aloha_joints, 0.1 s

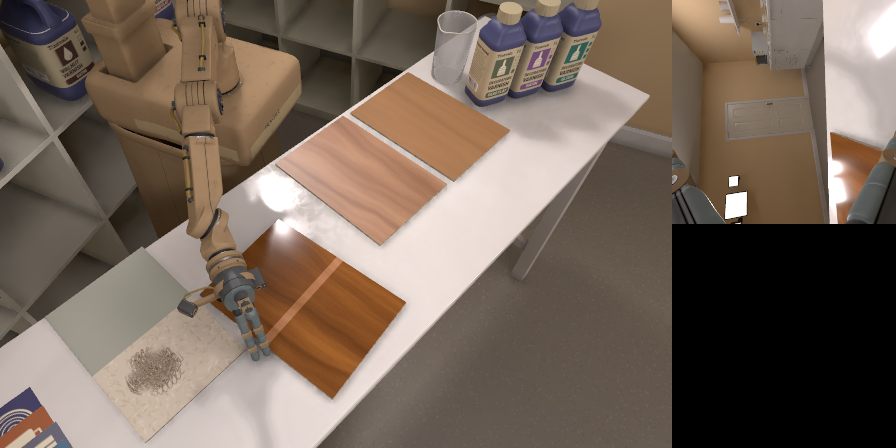R joints 59 86 36 -31 -36 -138, 455 -505 956, 77 -63 -12, -10 7 -99, 106, tips 0 -93 100, 10 91 103, -10 91 104. Torso joints 446. Camera 669 -721 1650, -24 54 -81, 91 41 0
[1.024, 1.502, 0.634, -0.535, -0.631, -2.408, 1.00, 0.000, -0.093, 0.100, 0.010, 0.091, 0.103, -0.010, 0.091, 0.104, 0.446]

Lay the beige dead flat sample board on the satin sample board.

[1.047, 1.438, 0.772, -0.614, -0.772, -2.313, 1.00, 0.000, -0.094, 0.100, 0.010, 0.096, 0.097, -0.010, 0.096, 0.097, 0.446]
